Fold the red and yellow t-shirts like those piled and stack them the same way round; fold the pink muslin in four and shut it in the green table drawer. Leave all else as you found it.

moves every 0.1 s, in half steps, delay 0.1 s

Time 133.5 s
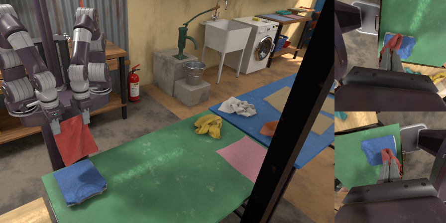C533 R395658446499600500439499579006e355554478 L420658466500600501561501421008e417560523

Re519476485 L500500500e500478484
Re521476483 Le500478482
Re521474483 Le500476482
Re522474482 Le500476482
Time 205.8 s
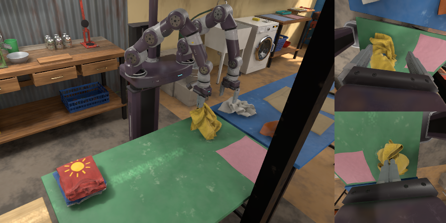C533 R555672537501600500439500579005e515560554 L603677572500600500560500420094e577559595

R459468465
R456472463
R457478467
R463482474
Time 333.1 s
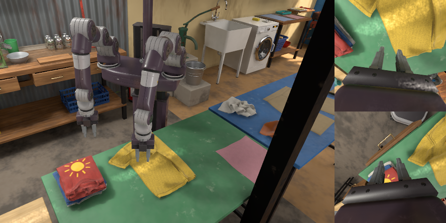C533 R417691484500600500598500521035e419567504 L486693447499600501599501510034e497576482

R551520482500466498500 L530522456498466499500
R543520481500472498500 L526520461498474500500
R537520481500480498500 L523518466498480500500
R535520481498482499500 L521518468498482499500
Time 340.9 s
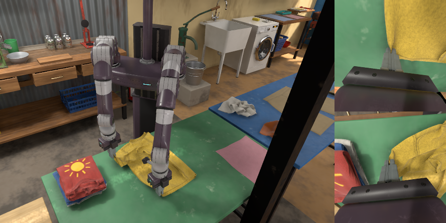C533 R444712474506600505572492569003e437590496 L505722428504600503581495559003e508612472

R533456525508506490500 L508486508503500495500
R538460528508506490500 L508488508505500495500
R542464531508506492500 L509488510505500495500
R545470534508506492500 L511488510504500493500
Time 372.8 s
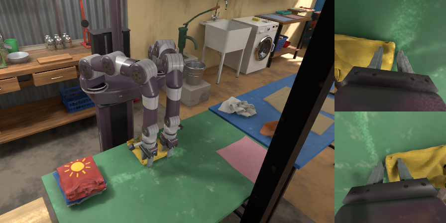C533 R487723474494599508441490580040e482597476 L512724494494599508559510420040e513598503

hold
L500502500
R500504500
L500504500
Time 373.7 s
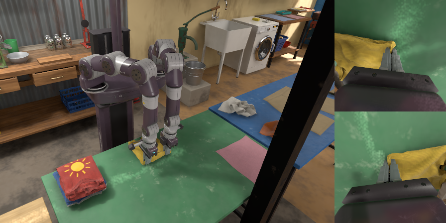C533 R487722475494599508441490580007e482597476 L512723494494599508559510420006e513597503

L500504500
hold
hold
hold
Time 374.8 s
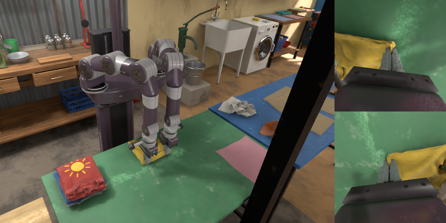C533 R487722475494599508441490580007e482596476 L512722494494599508559510420006e513596503

R497470503 L499470502
R497464503 L499464502
R498460500 L500460502
R500458500 L500458502
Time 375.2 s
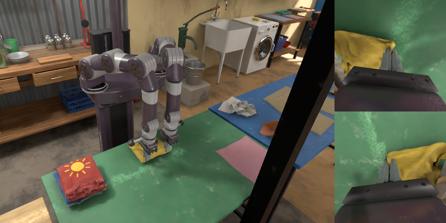C533 R487716475494600508441490580007e481590477 L512716494494600508559510420006e512590504

R498454500 L499454502500500500500
R500446500500500500500 L500446500500500498500
R502438500498500499500 L501438498500500498500
R501430498 L501430498500500498500
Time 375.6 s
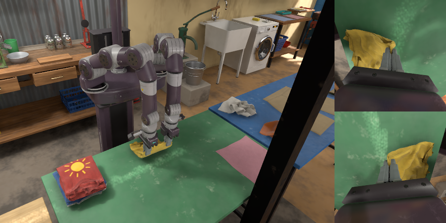C533 R487705474495600508441491580007e478580479 L512706494495600507559509420006e511581508

R503424497 L503424497
R503420495500500500500 L503420497500500500500
R504418493498500500500 L505420495498500499500
R506418492498500499500 L506420492
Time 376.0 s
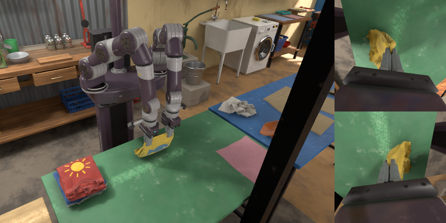C533 R488689473496600506441493580007e471566484 L513689493495600506559507420006e509567515

R508420492498500499500 L508418492500500498500
R509418487498500499500 L509418487498500499500
R512418483498500499500 L512418483497500497500
R515416478496500499500 L515416478497500497500
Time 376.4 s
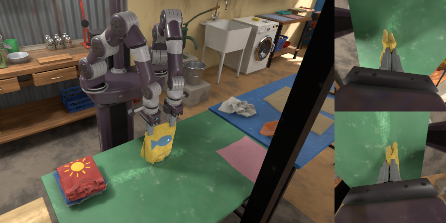C533 R489671471498600504441496580007e462554490 L515671490497600503559504420006e507555525

R517416475496500499500 L519416475498500499500
R517422475498500499500 L517422475498500499500
R515432478498500499500 L515432478497500497500
R512448483498500499500 L512448483
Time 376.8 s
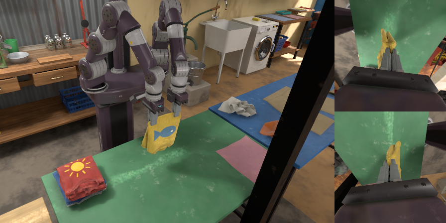C533 R493653466499600501441499581007e454547494 L519653485499600500560501420006e506548534

R510464489 L508464490
R505482495 L505482495
hold
hold
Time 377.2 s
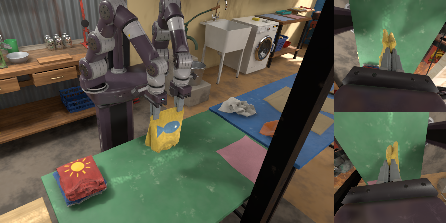C533 R495645463500600500441500581007e452545495 L521645482500600500560500420006e506546536

R499498502
hold
hold
hold
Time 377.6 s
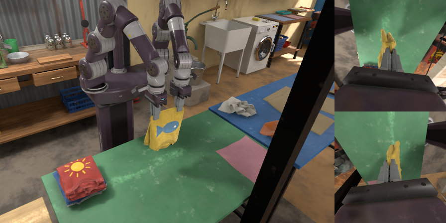C533 R495645463500600500441500581007e452545495 L521645482500600500560500420006e506546536

hold
hold
hold
hold
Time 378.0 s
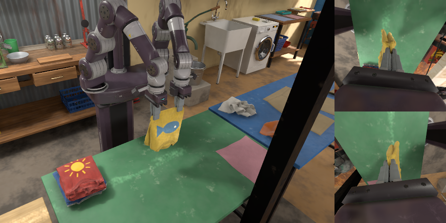C533 R495645463500600500441500581007e452545495 L521645482500600500560500420006e506546536

hold
hold
hold
hold
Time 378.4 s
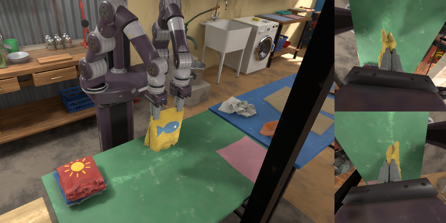C533 R495645463500600500441500581007e452545495 L521645482500600500560500420006e506546536

hold
hold
hold
hold
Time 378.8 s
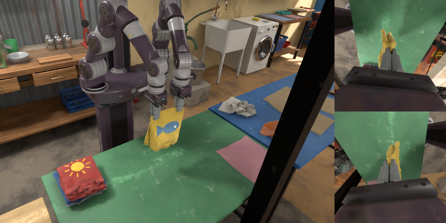C533 R495645463500600500441500581007e452545495 L521645482500600500560500420006e506546536

B499497500
B497489500
B494479500
B491469500
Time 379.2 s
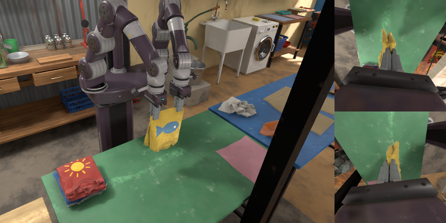C533 R494645463499600500441500581007e450545495 L520646482500600500560500420006e504546535

L489496497500502498500 B488460500
B486452500
B484445500
B482441500
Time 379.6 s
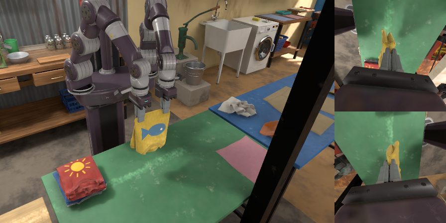C533 R477645456500600500441500581007e433545489 L503645475500600499559499419006e487546529

B481439500
B482437500
B482438500
B482441500
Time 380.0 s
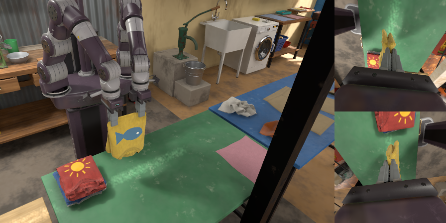C533 R450645447500600500441500581007e406545479 L476645466500600499559499419006e461546520

B484446500
B486452500
B488460500
B491469500
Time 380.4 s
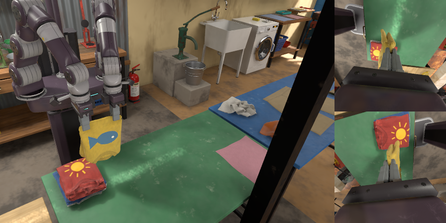C533 R426645438500600500441500581007e383545470 L452645457500600500559499419006e437546511

B494479500
B497489500
hold
hold
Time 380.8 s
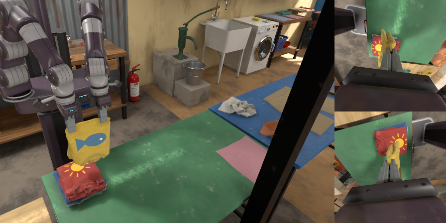C533 R416645434500600500441500581007e373545467 L442645453500600500559499419006e427546508

hold
hold
hold
hold
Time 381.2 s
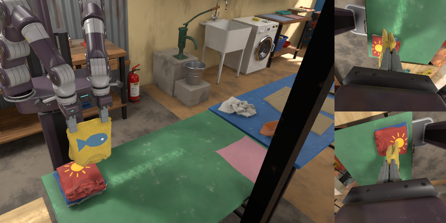C533 R417645434500600500441500581007e373545467 L443645454500600499559500419006e427546508

hold
hold
hold
hold
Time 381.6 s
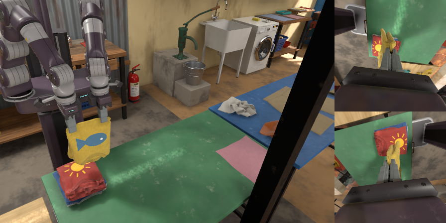C533 R417645434500600500441500581007e373545467 L443645453500600499559499419006e427546508

hold
hold
hold
hold
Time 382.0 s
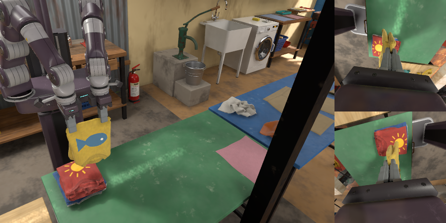C533 R417645434500600500441500581007e373545467 L443645453500600499559499419006e427546508

hold
hold
hold
hold
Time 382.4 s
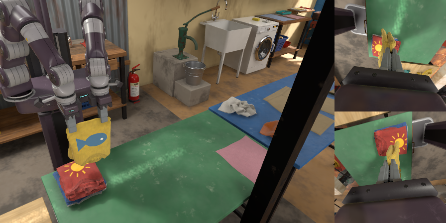C533 R417645434500600500441500581007e373545467 L443645453500600499559499419006e427546508

hold
hold
hold
hold
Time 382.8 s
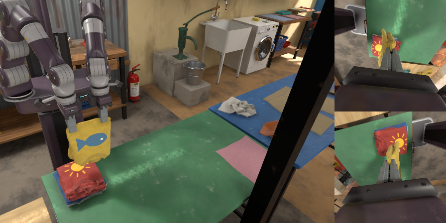C533 R417645434500600500441500581007e373545467 L443645453500600499559499419006e427546508

R498498500 L498498500
R498498490498500499500 L496498491498500499500
R495498481495500497500 L495498479495500497500
R494500466493500496500 L494500466495500495500
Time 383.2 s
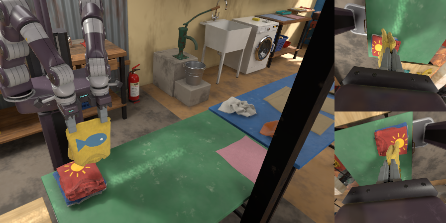C533 R417645433500600499441501581007e373545467 L443645453501600499559499419006e427546507

R494500458492500494500 L494500458492500494500
R496500456490500494500 L496500456490500494500
R496500456490500494500 L496500458490500494500
R496502460490500494500 L497502462490500494500
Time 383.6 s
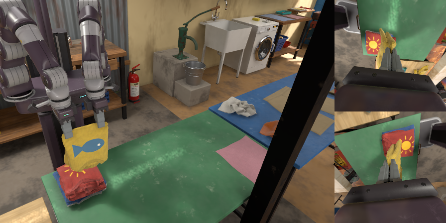C533 R416645425504600494441507580007e372546464 L442646444505600494559493420006e426549503

R497504464490500494500 L497502462490500494500
R500506465490500494500 L499506463490500494500
R500508465490500492500 L500510465490500494500
R502512467490500492500 L502514467490500494500
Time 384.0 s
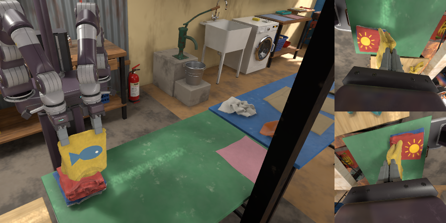C533 R416646416509599488441515580007e372547461 L442647435509599488559485420006e425551499

R503514468490500494500 L503514470490500494500
R503512477491500496500 L503512477490500494500
R501508485493500496500 L501508485493500496500
R499504494 L499504494
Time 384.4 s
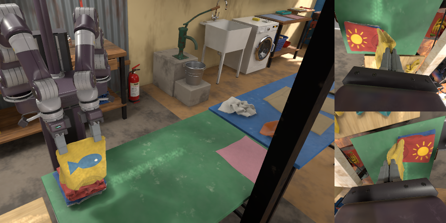C533 R417650408513598482442522578007e373549457 L442651427513597482558478422006e425555495

hold
hold
hold
hold
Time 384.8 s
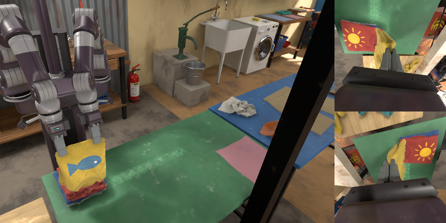C533 R416650407514597481442524578007e372549457 L442651426514597481558476422006e425555494

hold
hold
hold
hold
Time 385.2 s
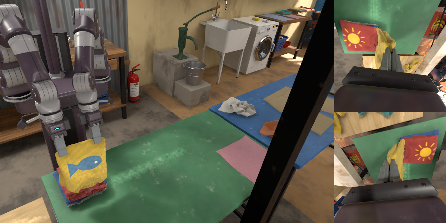C533 R417650407514597481442524578007e372549457 L442651426514597481558476422006e425555494

hold
hold
hold
hold
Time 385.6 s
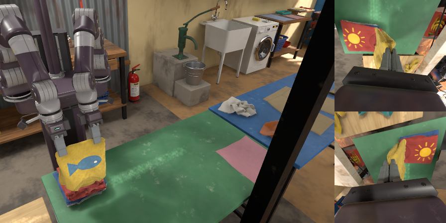C533 R416650407514597481442524578007e372549457 L442651426514597481558476422006e425555494

hold
hold
hold
hold
